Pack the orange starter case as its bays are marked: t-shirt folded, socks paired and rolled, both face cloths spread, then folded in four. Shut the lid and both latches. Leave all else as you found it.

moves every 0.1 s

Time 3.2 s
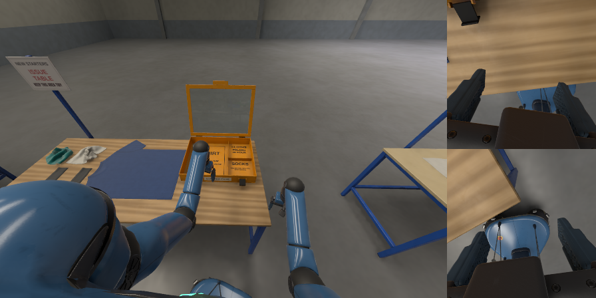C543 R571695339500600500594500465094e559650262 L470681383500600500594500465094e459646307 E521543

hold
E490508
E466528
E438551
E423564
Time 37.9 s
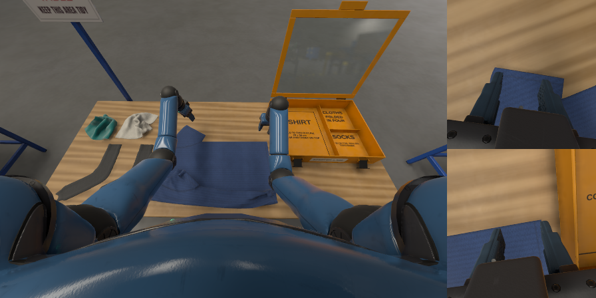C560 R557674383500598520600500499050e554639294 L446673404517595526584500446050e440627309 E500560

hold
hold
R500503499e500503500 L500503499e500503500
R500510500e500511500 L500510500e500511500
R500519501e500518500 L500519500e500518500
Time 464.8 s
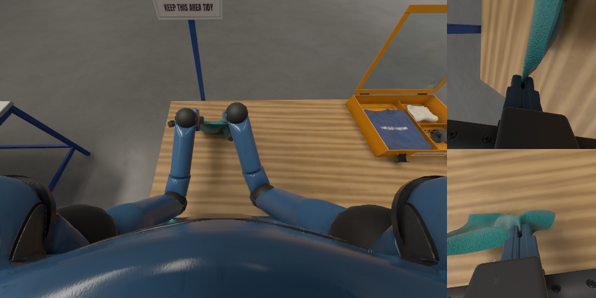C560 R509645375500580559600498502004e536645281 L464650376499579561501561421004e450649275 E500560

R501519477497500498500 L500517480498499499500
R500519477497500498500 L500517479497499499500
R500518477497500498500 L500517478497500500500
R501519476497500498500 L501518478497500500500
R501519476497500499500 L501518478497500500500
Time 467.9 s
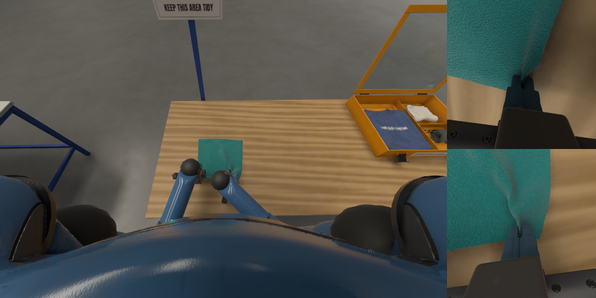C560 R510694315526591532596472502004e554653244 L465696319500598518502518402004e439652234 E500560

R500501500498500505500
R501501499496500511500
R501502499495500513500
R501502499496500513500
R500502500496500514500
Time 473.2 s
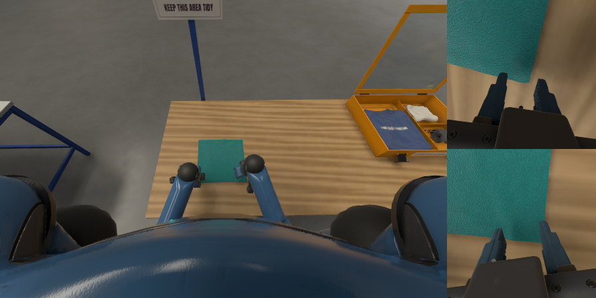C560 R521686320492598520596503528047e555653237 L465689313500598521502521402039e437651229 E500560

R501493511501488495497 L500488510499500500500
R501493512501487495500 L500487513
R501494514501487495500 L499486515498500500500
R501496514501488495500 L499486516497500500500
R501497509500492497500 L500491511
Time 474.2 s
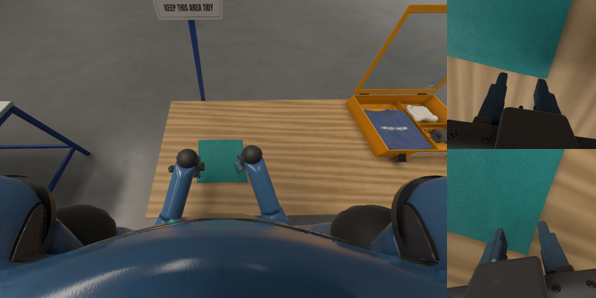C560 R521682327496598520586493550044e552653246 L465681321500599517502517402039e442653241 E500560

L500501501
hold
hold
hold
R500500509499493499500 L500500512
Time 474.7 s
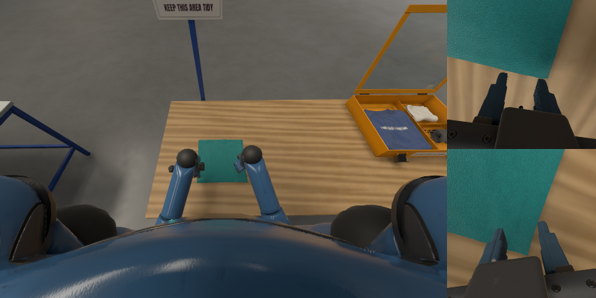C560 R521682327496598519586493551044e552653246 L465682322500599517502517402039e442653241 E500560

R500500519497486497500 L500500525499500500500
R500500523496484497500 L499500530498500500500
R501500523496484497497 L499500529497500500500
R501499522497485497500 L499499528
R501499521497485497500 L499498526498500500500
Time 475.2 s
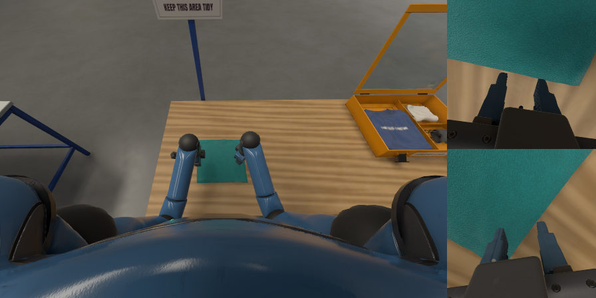C560 R522682339497599512566493575041e547652260 L464682337500599513502513401039e446653255 E500560

R501499520498486497500 L499499525498500500500
R500499520498486497500 L500499525498500500500
R500500521498487498500 L500500525497500500500
R501500521498487498500 L500500525497501500500
R501499520499488498500 L500500524498501500500
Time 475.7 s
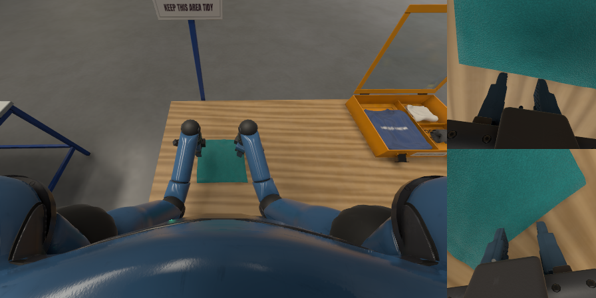C560 R522682350499600507547494588041e544649273 L464682350500600508502508400039e449650271 E500560

R500499520499488498500 L499499523498500500500
R500499519499489498500 L499499522497500500500
R501499519499489499500 L499499522497500500500
R501501519499490499500 L500501522497500500500
R501502520499490500500 L500502521497500500500
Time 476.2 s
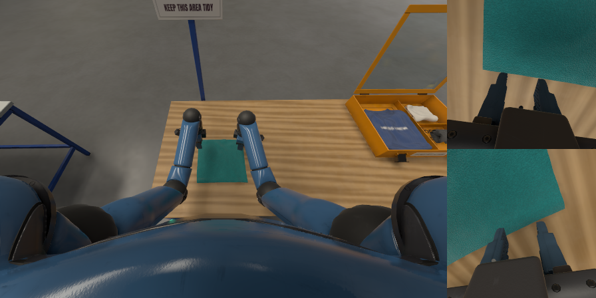C560 R522683362500600504525496597041e542645283 L464682363500600502501502400039e451645285 E500560

R501504519498491500500 L500504520497500500500
R500506518496491500500 L500507520497500500500
R500508518495491500500 L500509519496501500500
R500509518495492500500 L499510518496501500500
R500510518495493500500 L499510518496501500500
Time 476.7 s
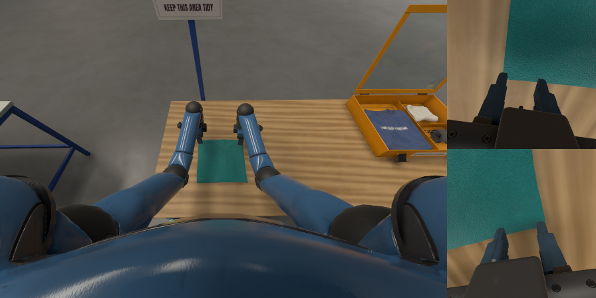C560 R522687372500600496508504600041e540638296 L464687374500600494500494400039e452637298 E500560

R501509516495494500500 L500510517497501500500
R501505510497496500500 L501506510498500500500
hold
hold
hold
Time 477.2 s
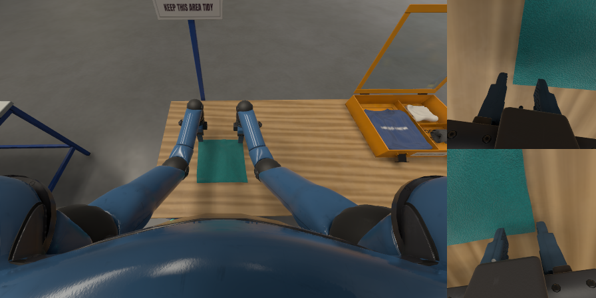C560 R523689376500600492503508600041e539633302 L464689378500600491500491400039e452633304 E500560

hold
hold
R500505501500499501500 L499505501
R500510501 L499510500500499500500
R501511502500499500500 L499511499
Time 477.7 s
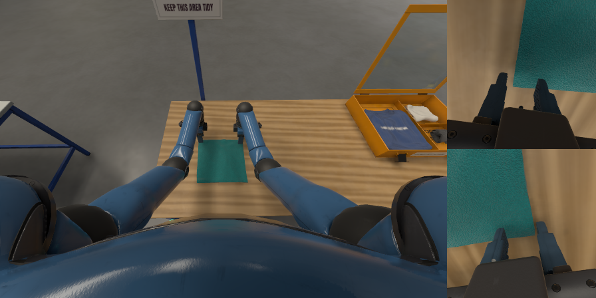C560 R523692376500600492502508600041e540633302 L463692378500600491501491400039e452633304 E500560

R501510502499499500500 L499511499500499500500
R500511502500498500500 L498511500
R500511501 L498510500501499500500
R500506500 L499506500
hold
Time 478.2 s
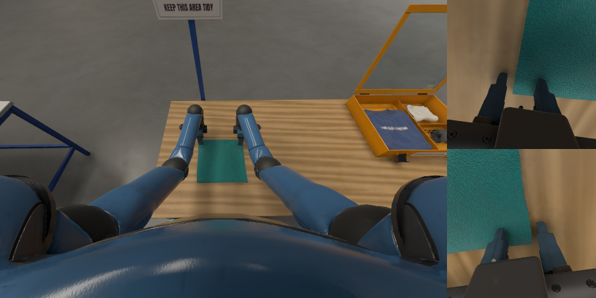C560 R523696377500600491500509600041e539632304 L463697378500600492502492400039e452633303 E500560

hold
R500500500
hold
R500500500 L500501499
R500502500 L500502499
R500503499 L500502499
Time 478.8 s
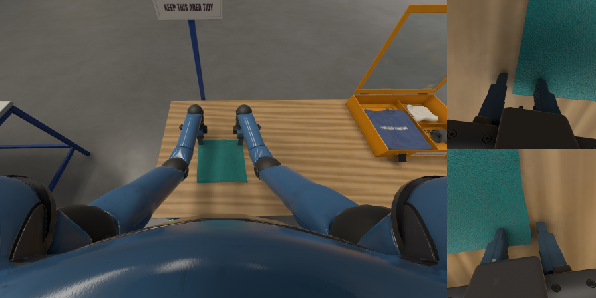C560 R523697377500600492500508600041e539632304 L463697377500600492502492400039e452633303 E500560

R500503499 L500503500
R500504499 L500503500
R500504499499500500500 L500503500500500500503
R500504499499500500495 L500503499499500500497
R500504498
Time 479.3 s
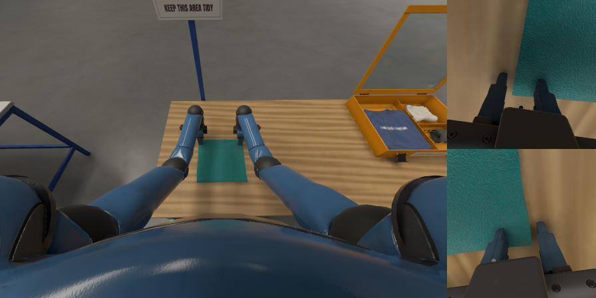C560 R523697377500600492500508600041e539632305 L463697378500600492502492400039e452633304 E500560

R500504497499500500491 L500503498499500500493
R500504496 L500503498
R500503495499500500487 L500503497500500500487
hold
R500503496499500500495 L500502497500500500496
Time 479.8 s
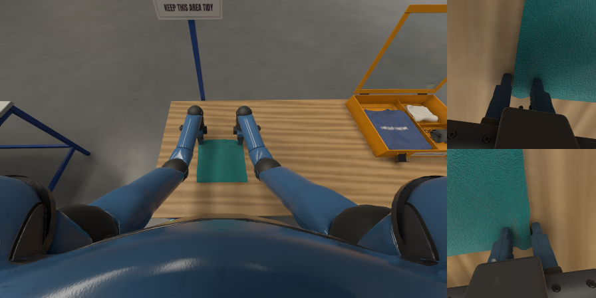C560 R523697376500600492500508600028e540633303 L463697377500600492502492400028e452634303 E500560

L500503496
R500504497499500500497 L500504497499500500496
L500503497
R500504497500500500496 L500503498500500500496
L500503497
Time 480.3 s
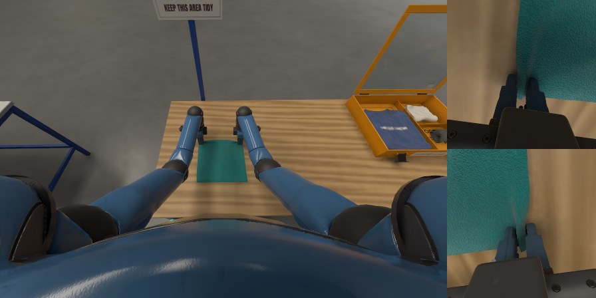C560 R523697375500600491500509600016e540633302 L463697376500600492502492400016e452635302 E500560

R500504497500500500496 L500504497500500500495
L500504497
R500505497499500500494 L500503497499500500494
R500504496499500500494 L500504496499500500495
R500505496 L500504497
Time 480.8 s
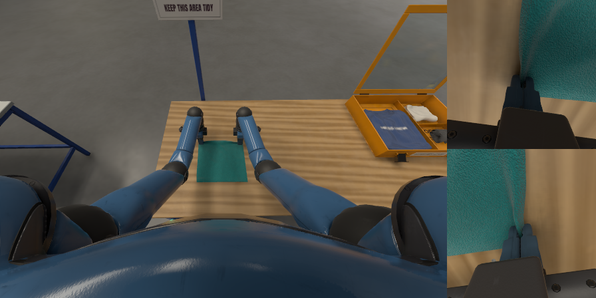C560 R523697374500600491500509600006e540634302 L463697375500600492502492400005e451635301 E500560

R500505495 L500504496
hold
R501504497500500500490 L500504497499500500490
hold
hold
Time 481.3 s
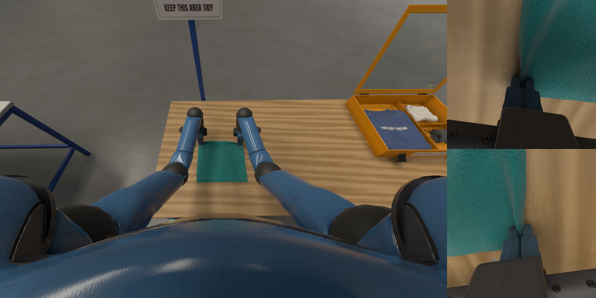C560 R523697373500600492500508600006e540635300 L463697374501600492502492400005e451636300 E500560

R500504498
hold
hold
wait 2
R501496496501499500500 L500495496502500501500
R501487494503498500500 L501487494504500501500
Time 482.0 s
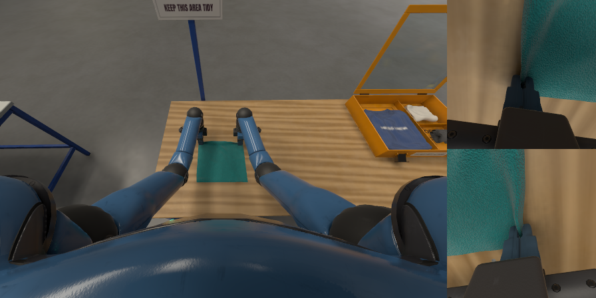C560 R523696372500600492500508600005e540636299 L463696373500600493503493400004e451637298 E500560

R500482493505499500500 L501481493505501500500
R500480493505499500500 L501480492505501500500
R500482492505499500500 L500482491505500500500
R500483492506499500500 L500484492505500500500
R501484491506500500500 L501484492505500500500
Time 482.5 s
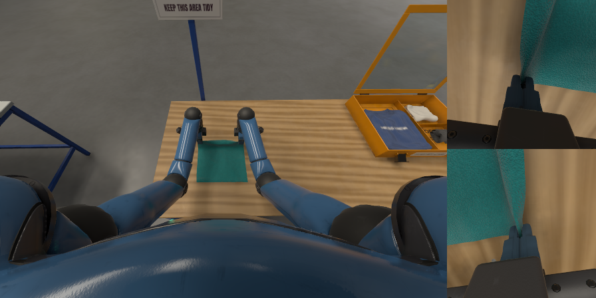C560 R523687368500600502498498600005e541641290 L463687369500600503502503400004e451642290 E500560

R501484490506500500500 L501484489506500500500
R501484488506500500500 L501484488507500500500
R500484487507500500500 L501484486507500501500
R500485485507500500500 L501485485507500501500
R501487484507500500500 L501487484507500500500
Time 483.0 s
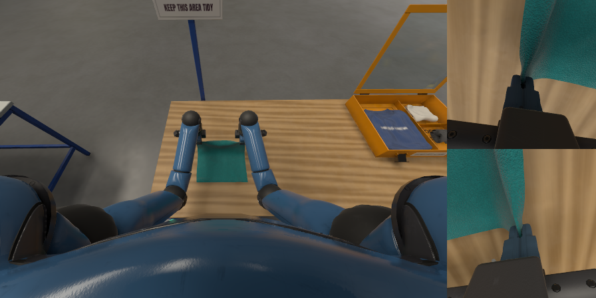C560 R523678362500599515498485599004e543646280 L464678362499599515502515401004e450647279 E500560

R501490484507500500500 L500491484507500500500
R501494483507500500500 L501494483507500500500
R501497481508500500500 L501497480507500500500
R501499478508500501500 L501499477508500500500
R501500476508500501500 L502500475508500500500
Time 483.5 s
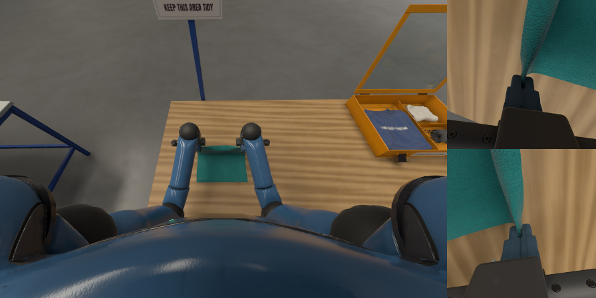C560 R524675353500596527498473596004e546651265 L464675353499596527502527404004e448652264 E500560

R501500474508500500500 L502500474508500500500
R501500475508500500500 L502500474508500500500
R501500477507500500500 L501501476507500500500
R501502480506500500500 L501502479506500500500
R501504482506500500500 L501503482506500500500
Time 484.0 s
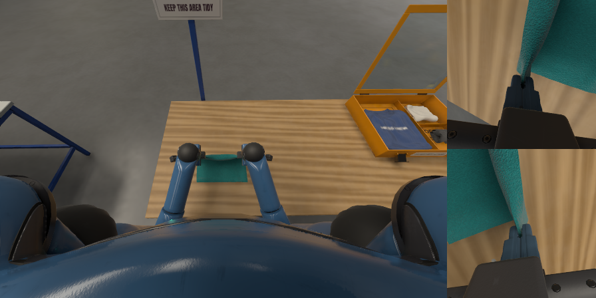C560 R525675339499591541498459591004e552653246 L465675338499591541502541409004e443653244 E500560

R501506484506500500500 L501506483506501500500
R501509484505500500500 L501509484505500500500
R501511485505500500500 L501512485505500500500
R501513485505499500500 L500513485505500500500
R501514486504500501500 L501514485505500500500
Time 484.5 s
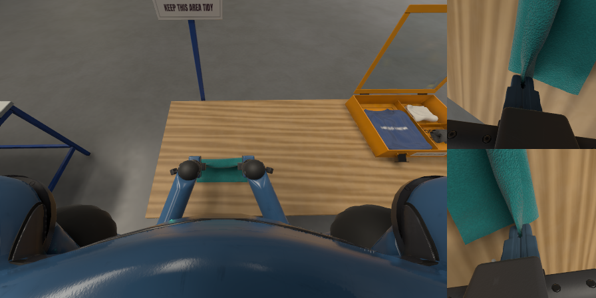C560 R525680330499587549498451587004e559652231 L466680329499587550502550413004e437651229 E500560

R501514486504500500500 L501514486504500500500
R500515486504500500500 L501515486504500500500
R500517486504500500500 L500517486504500500500
R501519487504500500500 L500519486504500500500
R501518488504500500500 L501519488503500500500
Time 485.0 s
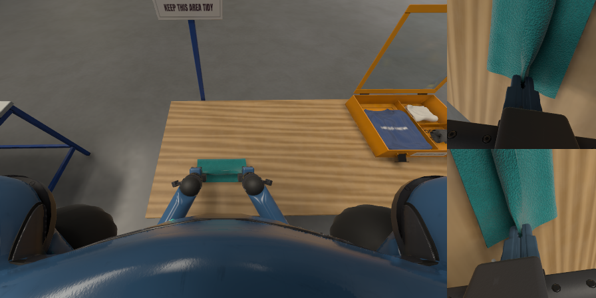C560 R526689322499583555498445583004e566649221 L466690321499583556502556417004e429648219 E500560

R500512492 L501512493502500500500
hold
hold
hold
hold
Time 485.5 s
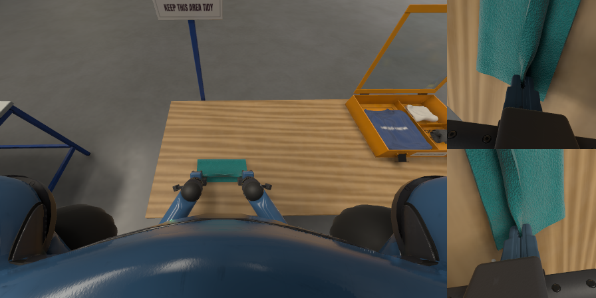C560 R526692320499582557498443582004e569648219 L466693320499582557502557418004e427647217 E500560

hold
R500501499 L499500499
R501502498501500500500 L499502499
R501502498
R500501497501500500510 L500501499501501500510
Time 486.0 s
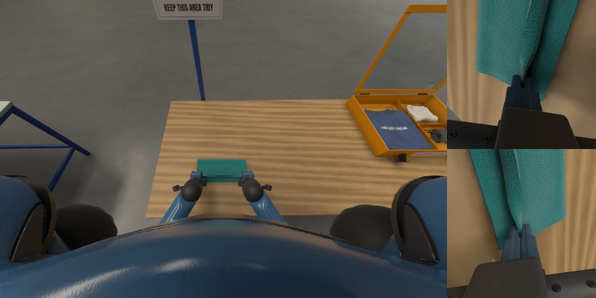C560 R526693320499582557498443582004e569647219 L466693319499582557502557418004e426647217 E500560

R500500497501500500505 L500500498501501500505
R501499498500500500516 L499499497500500500516
R500498498 L499498497
R500498497500500500508 L500498497500500500518
R500498494 L500498494
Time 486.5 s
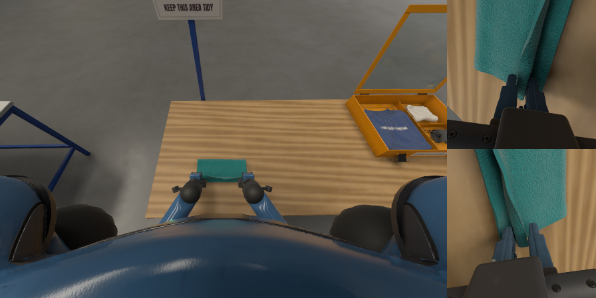C560 R526693318499582557498443582021e571647218 L466693318499582557501557418015e425646216 E500560

R500498492500500500503 L500498491499500500509
R500498489499500500500 L500498489
R501499488497500500500 L501499489498500500500
R500499489497500500500 L500499490497500500500
R500498492497500501504 L500498492496500500504
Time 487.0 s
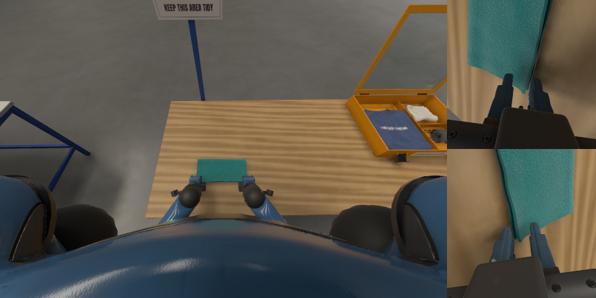C560 R526692312499584554498446584029e574645216 L466692312499584554501554416029e422645214 E500560

R500496495495500500500 L501495495496500500500
R500493497494500500503 L501492497495500500503
R500489498494500500500 L500490498493500500500
R500486499493500500503 L500487499492500500503
R500483500491500500500 L500483500492500500500
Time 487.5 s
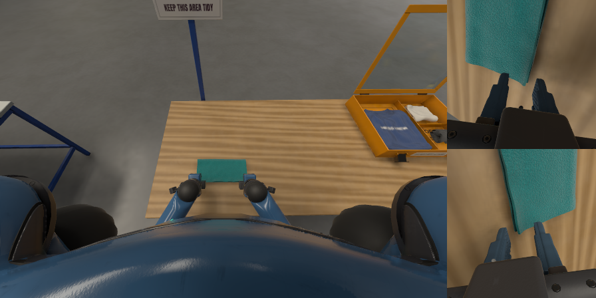C560 R526687311499589545498455589034e570647218 L466687311499589545501545411034e426646217 E500560

R500483500491500500500 L500483500491500500500
R500490500 L500490500
R500497500498500499500 L500496500498500500500
hold
R500499500500500500500
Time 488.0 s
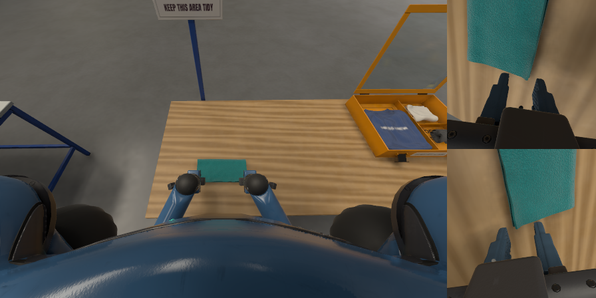C560 R526683310499593538498462593034e566649222 L466682311499593537501537407034e430649220 E500560

R500500500
R502500501500501501500 L500500501500499499500
R510497504500505502500 L502499504499494498500
R518493508500509504503 L504497507497489496503
R522492511500511505500 L506496508497488494500
